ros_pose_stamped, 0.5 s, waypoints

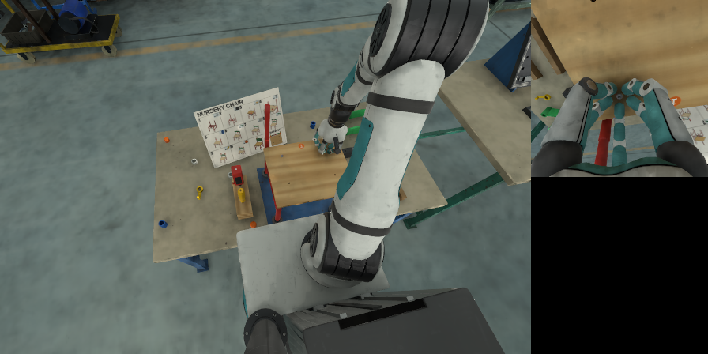R 473 -175 287, 1 -1 -100, 92 39 0, 23, tips 0 -20 146, 18 -6 146, 11 16 146, -12 16 146, -19 -6 146. Base. Head -12 62. Camera 5 172 1033, 46 -10 -88, -21 -98 0
pose: {position: {x: 0.4731, y: -0.1746, z: 0.2869}, orientation: {x: 0.553, y: 0.833, z: -0.001, w: 0.004}}
gripper: {position: 0.0235}
thumb: {thumb_x: 0.0000, thumb_y: -0.0199, thumb_z: 0.1462}
index: {index_x: 0.0184, index_y: -0.0058, index_z: 0.1460}
middle: {middle_x: 0.0115, middle_y: 0.0159, middle_z: 0.1464}
ring: {ring_x: -0.0116, ring_y: 0.0159, ring_z: 0.1463}
little: {little_x: -0.0186, little_y: -0.0061, little_z: 0.1464}
base: {forward: 0.0000, left: 0.0000, turn_left: 0.000}
head: {pan: -0.210, tilt: 1.082}

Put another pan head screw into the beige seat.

pose: {position: {x: 0.4722, y: -0.1749, z: 0.3029}, orientation: {x: 0.553, y: 0.833, z: -0.002, w: 0.001}}
gripper: {position: 0.0262}
thumb: {thumb_x: 0.0000, thumb_y: -0.0206, thumb_z: 0.1463}
index: {index_x: 0.0206, index_y: -0.0069, index_z: 0.1470}
middle: {middle_x: 0.0123, middle_y: 0.0168, middle_z: 0.1466}
ring: {ring_x: -0.0123, ring_y: 0.0170, ring_z: 0.1465}
little: {little_x: -0.0199, little_y: -0.0066, little_z: 0.1466}
head: {pan: -0.208, tilt: 1.082}
